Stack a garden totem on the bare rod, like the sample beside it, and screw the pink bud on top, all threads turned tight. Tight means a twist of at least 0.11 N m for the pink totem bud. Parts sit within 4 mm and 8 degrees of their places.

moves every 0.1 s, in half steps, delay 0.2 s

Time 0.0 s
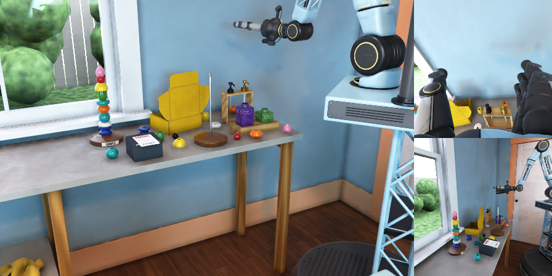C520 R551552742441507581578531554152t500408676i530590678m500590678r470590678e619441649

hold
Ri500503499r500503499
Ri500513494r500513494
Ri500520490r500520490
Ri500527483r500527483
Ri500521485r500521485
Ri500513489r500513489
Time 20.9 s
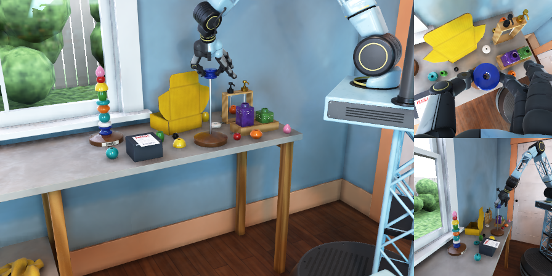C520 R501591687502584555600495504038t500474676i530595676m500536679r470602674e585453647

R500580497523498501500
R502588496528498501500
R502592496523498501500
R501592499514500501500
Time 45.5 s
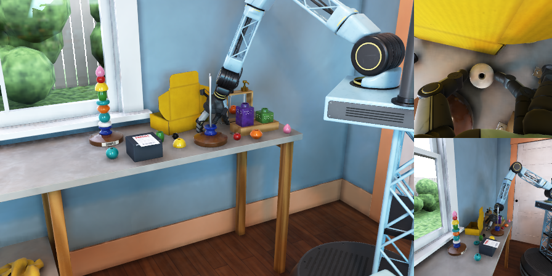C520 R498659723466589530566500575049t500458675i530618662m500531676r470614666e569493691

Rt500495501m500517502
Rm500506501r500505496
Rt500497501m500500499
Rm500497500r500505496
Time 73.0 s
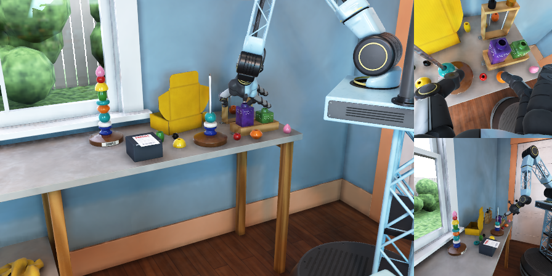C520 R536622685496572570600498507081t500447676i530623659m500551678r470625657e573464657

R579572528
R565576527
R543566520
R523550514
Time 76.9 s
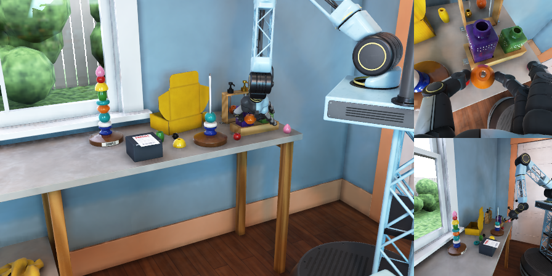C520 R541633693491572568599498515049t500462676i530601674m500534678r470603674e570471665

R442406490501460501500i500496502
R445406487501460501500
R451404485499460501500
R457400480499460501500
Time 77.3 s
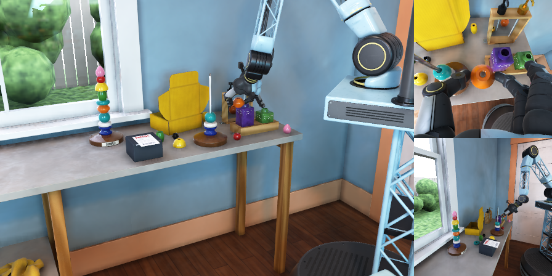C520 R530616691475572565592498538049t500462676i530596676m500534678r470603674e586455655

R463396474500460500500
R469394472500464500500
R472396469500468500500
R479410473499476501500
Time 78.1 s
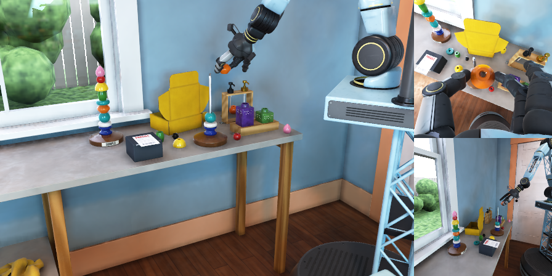C520 R517580682450572548568498573049t500462676i530595677m500534678r470603674e619437631

hold
hold
hold
hold
hold
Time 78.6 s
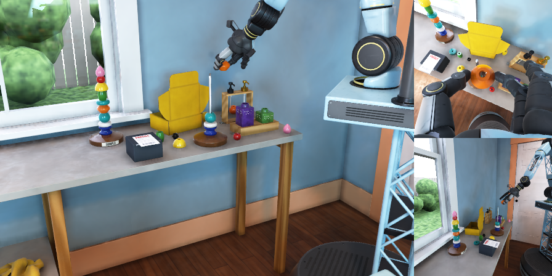C520 R517579681450572548568498574049t500462676i530595677m500534678r470603674e619437630

R487500509
R471500516497500500500
R458500522
R454500523497500500500
R455500522497500500500
R461502519497500500500
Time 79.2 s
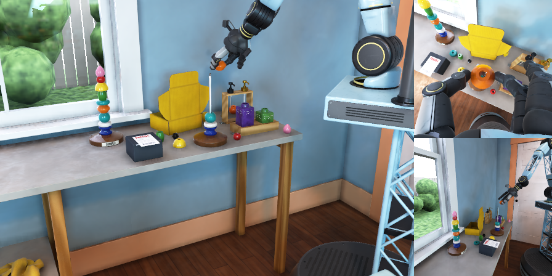C520 R511579684450573547568499574049t500462676i530595677m500534678r470603674e614438634

R474506513
R487512506
R496516501
R500520500e489508524
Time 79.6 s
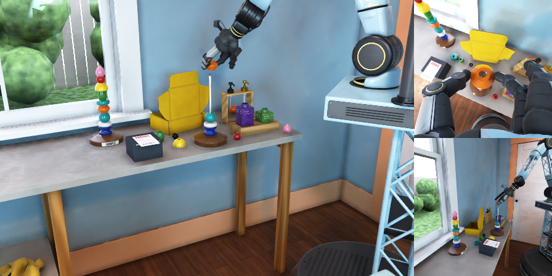C520 R504581688450574546568500574049t500462676i530595677m500534678r470603674e609440637

R501526499e487510525
R501530501
R499538501
R500546500
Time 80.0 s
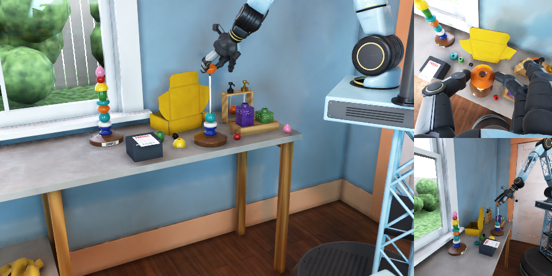C520 R504585688450574546568500574049t500462676i530595677m500534678r470603674e606442642

R501562501
R501576501501500501500
R501588501503500503500
R503594500
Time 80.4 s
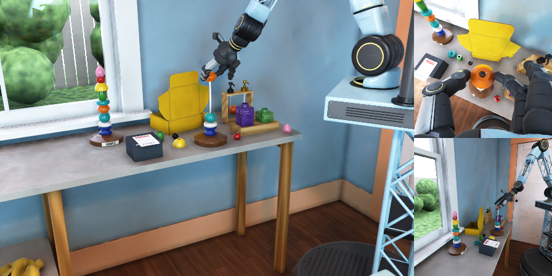C520 R504597688450573546568500574049t500462676i530595677m500534678r470603674e598448651

R503596500503500503500
R501594501501500501500
R501580501
R501560501
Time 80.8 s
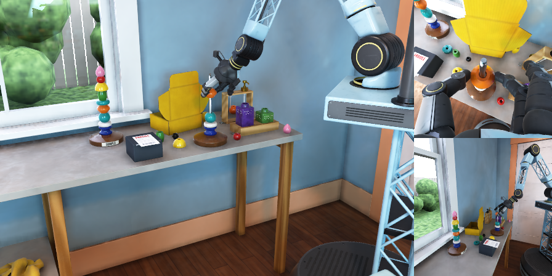C520 R504614688449572547568500574049t500462676i530595677m500534678r470603674e585461666

R503540500
R501528501
R501514501
hold
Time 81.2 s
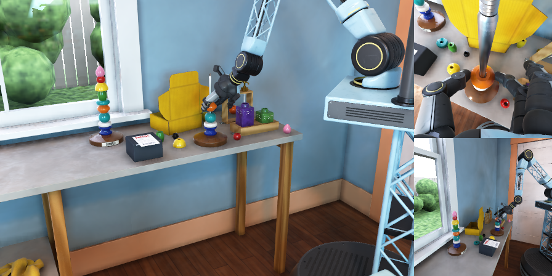C520 R504625688449572547568500574049t500462676i530595677m500534678r470603674e579468672

hold
R500502500501500501500t500507498m500491498r500503498
R500502500503500503500t500499500m500499500r500501500
R501502499503500503500m500501500
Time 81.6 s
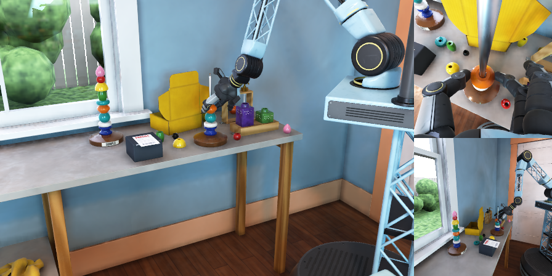C520 R504626688449572547568500574049t500462676i530595677m500534678r470602674e578469672

R501502499503500503500
R501502499504500504500t500499500m500501500r500500501
R503498497504500504500i500502499m500501500r500500501
R509482492503498503500t500495500i500507497m500506500r500505497
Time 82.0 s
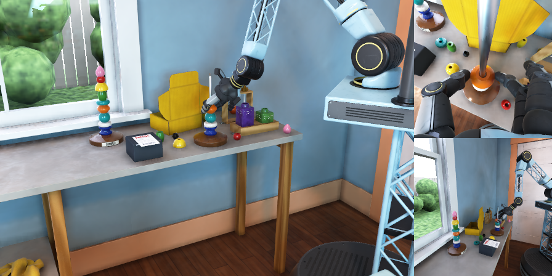C520 R504626688447570548568500574053t500460676i530595677m500536678r470603673e577470673

R512460489503496503500t500492500i500517491m500509500r500509494
R506428495501492504500t500491500i500517490m500509500r500517488
R491404508501490507500t500494500i500514491m500506500r500512492
R476390519498488507500t500497500i500511492
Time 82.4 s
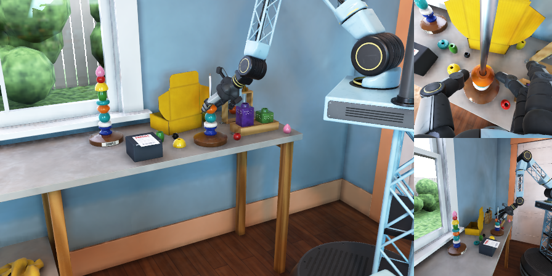C520 R505619686444567548566501575067t500453676i530609669m500544678r470611668e582465670

R466390525495486507500t500499500i500510492r500507494
R455394533494484505500r500508493
R446400538493484504500i500505495
R436408542491482502500
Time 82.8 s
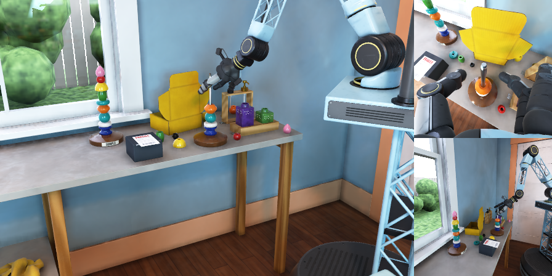C520 R500600690438565543560505580072t500451676i530621661m500546678r470620661e599452662

R427416545490482498500i500503497
R417428548489480494500i500503497
R406440545486478491500i500503497
R402462541486478488500i500503497
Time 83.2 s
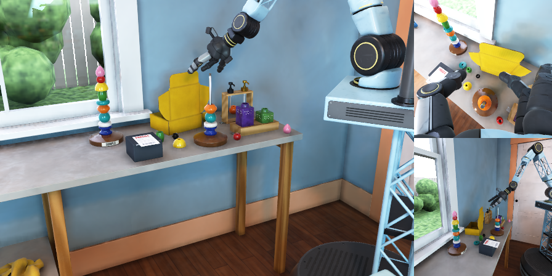C520 R485581699433568529548510587072t500451676i530621660m500546678r470624657e606448659

R401482536487478485500i500503497
R398506528488478481500i500503497e413548523
R397528521487478477500e398566531
R403552512487478471500i500506495e388578529
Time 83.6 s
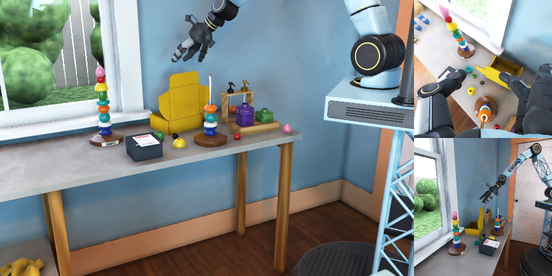C520 R467576706437576514537514592072t500451676i530619662m500546678r470624657e594454662

R412564501489478470500i500507494
R423572489493480469500i500505496
R434576484496484469500i500503497
R443582479497486467500
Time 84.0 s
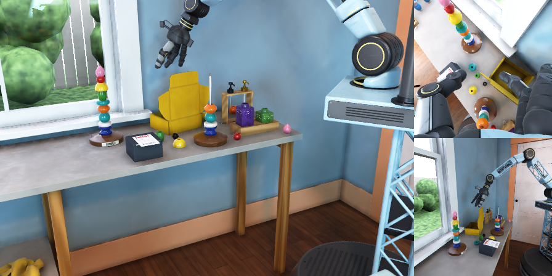C520 R447588707455589497524516596072t500451676i530623658m500546678r470624657e571471667

R449584474497488467500
R455586471499488469500
R460586468501490469500
R466586466503492470500
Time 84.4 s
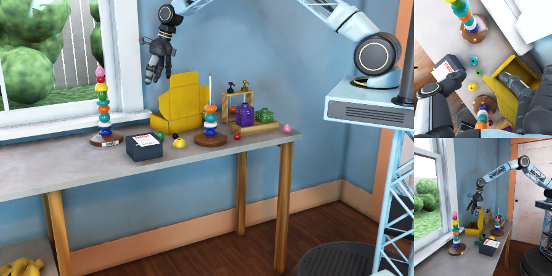C520 R437605702477597491519513597072t500451676i530625657m500546678r470624657e550493665

R469584463503496473500
R473584462504498475500
R478584461504498478500
R481586458502498479500
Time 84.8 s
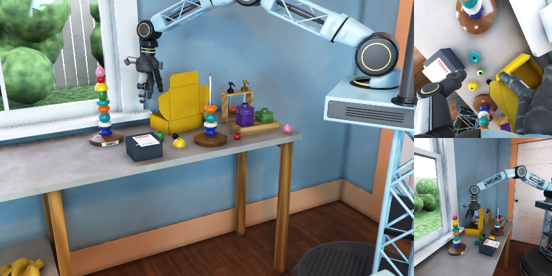C520 R432620696495600492517509598072t500451676i530625657m500546678r470624657e535516660

R485584460504500480500
R490572466502502485500
R494556473502502490500
R499532487
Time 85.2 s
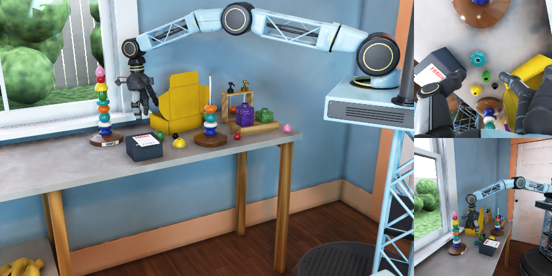C520 R428637688510599494517504598072t500451676i530625657m500546678r470624657e527541654

R500514494500500497500
R500500500
hold
hold
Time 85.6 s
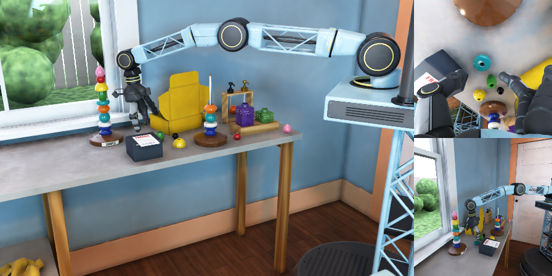C520 R428643685514599495518503598072t500451676i530625657m500546678r470624657e525548653

hold
hold
R501518499
R504536499
R506552497
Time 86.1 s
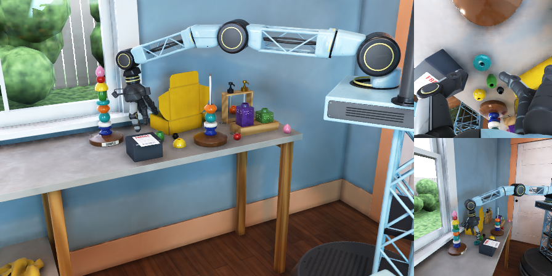C520 R428643686513599495518503598072t500451676i530625657m500546678r470624657e525548653

R504552499
R506550497
R504544496
R504536496
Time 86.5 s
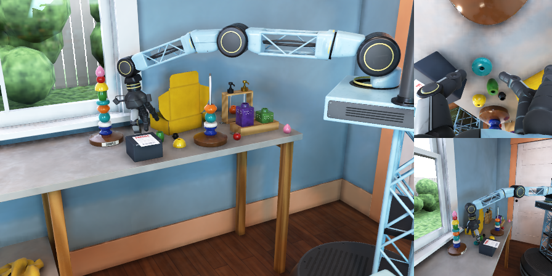C520 R429653685514599494518503598072t500451676i530625657m500546678r470624657e525553653

R503528497501500501500
R503518497
R501506499
Rm500501501
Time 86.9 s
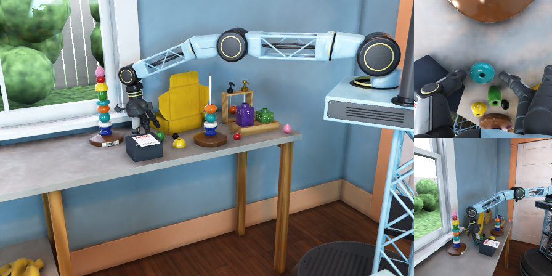C520 R430659685513599495518502598072t500451676i530625657m500546677r470624657e525555653

hold
hold
Rt500504500m500497501
Rt500505500m500495501
Rt500505500m500495500
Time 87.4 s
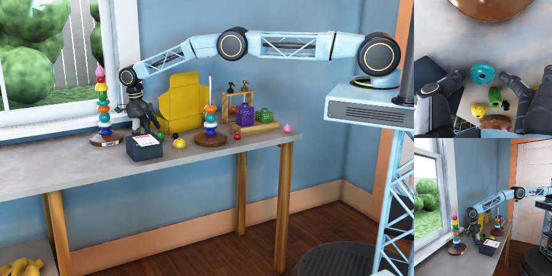C520 R430659685513599496518502598070t500452676i530625657m500546678r470624657e525554653

Rt500505500m500495500
Rt500505500m500495500
Rt500505500m500495500
Rt500505500
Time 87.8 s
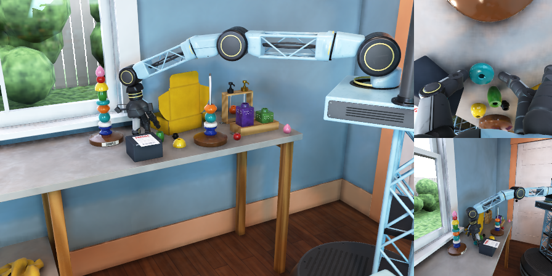C520 R430659685513599496518502598064t500458676i530625657m500545678r470624657e525554653

Rt500505500
Rt500506500m500495500
Rt500506499
Rt500506499
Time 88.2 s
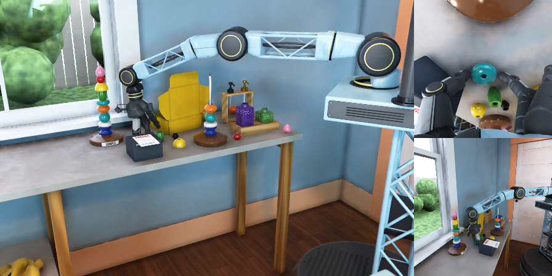C520 R430659685513599496518502598059t500462676i530625657m500544678r470624657e525554653

Rt500501500
Rt500506499i500498502m500490499r500498502
Rt500513497i500493506m500479496r500493506
Rt500519495i500493506m500470493r500493506
Rt500517495i500492506r500492506
Rt500518495i500492506m500469493r500492506
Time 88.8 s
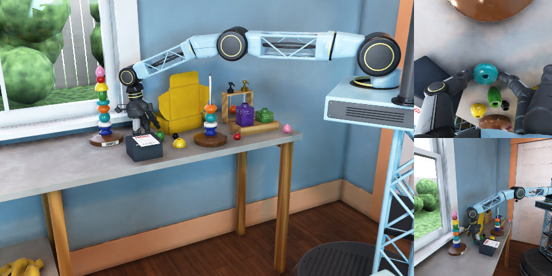C520 R430660685513599496518502598053t500467676i530621660m500543677r470620661e525554653

Ri500492506r500492506
Ri500492505m500470493r500492505
Ri500492505r500492505
Ri500492505r500492505
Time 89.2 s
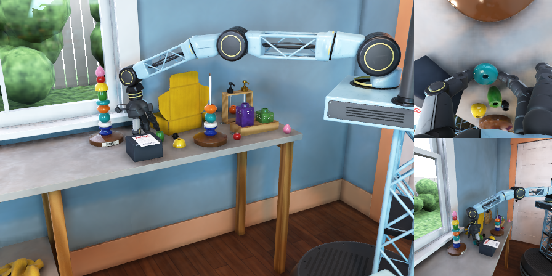C520 R430660685513599496518502598052t500467676i530610668m500542677r470610669e525554653

Ri500492505r500492505
Ri500492504r500493503
hold
Rr500497501
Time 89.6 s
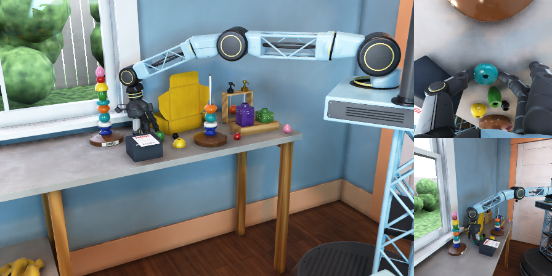C520 R430660685513599496518502598052t500467676i530602673m500542677r470601674e525554653

Ri500497501r500497501
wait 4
R495480494
R489454488
R483420472
